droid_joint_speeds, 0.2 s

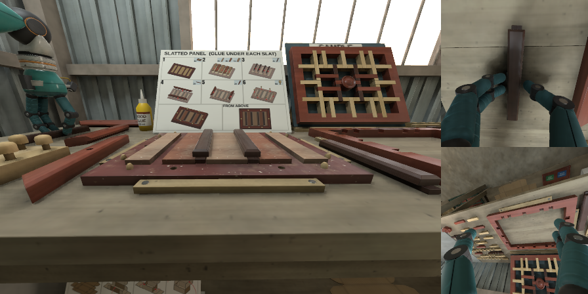R joints 125 117 -59 134 107 -102 -42, 370 -371 202, 29 -17 -94, 2 98 -17, 126, tips 0 -75 146, 12 74 147, -12 74 147. L joints 98 107 -79 88 -76 80 -75, 464 560 21, 0 3 -100, 19 -98 -3, 29, tips 0 23 145, 12 -23 147, -12 -23 147. Torso joints 349. Base. Head 14 17. Camera 181 23 95, 93 23 -30, 25 -97 0

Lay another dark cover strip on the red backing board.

[0.00, 0.00, 0.00, 0.00, 0.00, 0.00, 0.00, 0.00, 0.000, 0.000, 0.000, 0.000, 0.000, 0.000, 0.000, 0.000, 0.000, 0.00, 0.00, 0.00, 0.00, 0.00, 0.00, 0.00, 0.84, 0.000, -0.005, 0.000, 0.000, 0.005, 0.000, 0.000, 0.005, 0.000, 0.000, 0.000, 0.000, 0.00, 0.00, 0.00]
